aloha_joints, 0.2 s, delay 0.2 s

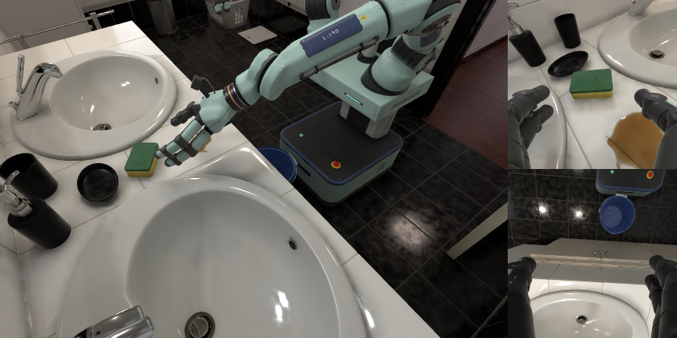R joints -13 19 -1 74 -56 112 -113, 571 -249 1010, 0 0 -100, 0 100 0, 152, tips 0 -92 177, 15 90 178, -15 90 178. L joints 10 45 20 73 -9 17 43, 908 152 882, 75 -40 -53, -52 -85 -11, 118, tips 0 71 177, 15 -69 178, -15 -69 178. Torso joints 279. Camera 1015 682 1353, -34 -54 -77, -83 56 -3
[0.175, 0.777, 0.347, 1.269, -0.148, 0.296, 0.747, 0.78, 0.000, 0.071, 0.177, 0.015, -0.069, 0.178, -0.015, -0.069, 0.178, -0.230, 0.335, -0.011, 1.289, -0.972, 1.946, -1.979, 1.00, 0.000, -0.092, 0.177, 0.015, 0.090, 0.178, -0.015, 0.090, 0.178, 0.279]

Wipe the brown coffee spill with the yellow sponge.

[0.201, 0.801, 0.390, 1.260, -0.143, 0.271, 0.718, 0.78, 0.000, 0.072, 0.176, 0.015, -0.069, 0.178, -0.015, -0.069, 0.178, -0.230, 0.336, -0.011, 1.287, -0.972, 1.948, -1.981, 1.00, 0.000, -0.092, 0.177, 0.015, 0.090, 0.178, -0.015, 0.090, 0.178, 0.279]
